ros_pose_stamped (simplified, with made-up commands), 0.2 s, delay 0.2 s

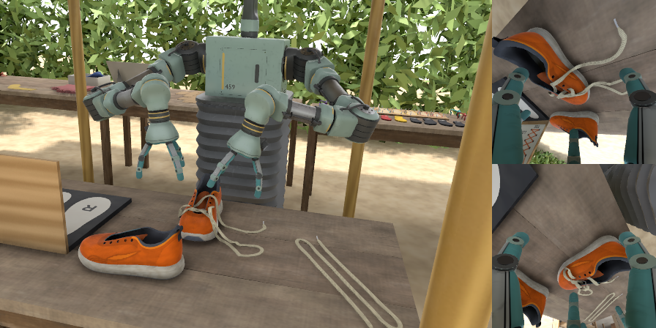R 433 -142 127, 2 14 -99, -35 93 13, 142, tips 0 -82 146, 71 41 146, -71 40 147. L 471 61 133, 11 -31 -94, -5 95 -32, 142, tips 0 82 146, 71 -41 147, -71 -41 147. Base. Camera 1478 313 535, -93 -19 -32, -22 97 5
right_pose: {position: {x: 0.4334, y: -0.1424, z: 0.1274}, orientation: {x: -0.176, y: 0.982, z: 0.069, w: 0.022}}
right_gripper: {position: 0.1421}
right_thumb: {thumb_x: 0.0000, thumb_y: -0.0818, thumb_z: 0.1462}
right_index: {index_x: 0.0712, index_y: 0.0408, index_z: 0.1464}
right_middle: {middle_x: -0.0708, middle_y: 0.0402, middle_z: 0.1469}
left_pose: {position: {x: 0.4706, y: 0.0612, z: 0.1329}, orientation: {x: -0.034, y: 0.985, z: -0.159, w: 0.050}}
left_gripper: {position: 0.1421}
left_thumb: {thumb_x: 0.0000, thumb_y: 0.0825, thumb_z: 0.1462}
left_index: {index_x: 0.0715, index_y: -0.0410, index_z: 0.1468}
left_middle: {middle_x: -0.0706, middle_y: -0.0410, middle_z: 0.1467}
base: {forward: 0.0000, left: 0.0000, turn_left: 0.000}

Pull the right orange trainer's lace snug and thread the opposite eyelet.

right_pose: {position: {x: 0.5327, y: -0.1198, z: 0.1255}, orientation: {x: -0.152, y: 0.982, z: 0.109, w: 0.018}}
right_thumb: {thumb_x: 0.0000, thumb_y: -0.0817, thumb_z: 0.1463}
right_index: {index_x: 0.0712, index_y: 0.0412, index_z: 0.1459}
right_middle: {middle_x: -0.0710, middle_y: 0.0401, middle_z: 0.1473}
left_pose: {position: {x: 0.4236, y: 0.0272, z: 0.1338}, orientation: {x: -0.174, y: 0.984, z: -0.003, w: 0.026}}
left_thumb: {thumb_x: 0.0000, thumb_y: 0.0824, thumb_z: 0.1467}
left_index: {index_x: 0.0714, index_y: -0.0410, index_z: 0.1468}
left_middle: {middle_x: -0.0705, middle_y: -0.0411, middle_z: 0.1467}
base: {forward: -0.0002, left: 0.0001, turn_left: 0.000}
